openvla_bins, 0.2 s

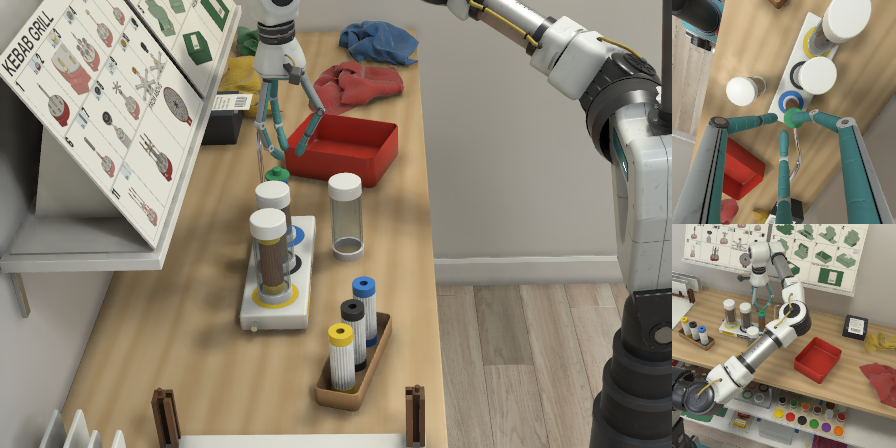R -82 -128 1721, 6 84 54, -99 -3 16, 24, tips 0 -18 199, 17 10 199, -16 9 199. Base. Camera 1042, -5 -84 -54

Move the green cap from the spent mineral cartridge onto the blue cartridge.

122 142 137 128 128 127 36 128 125 129 131 130 130 125 130 129 128 128 128
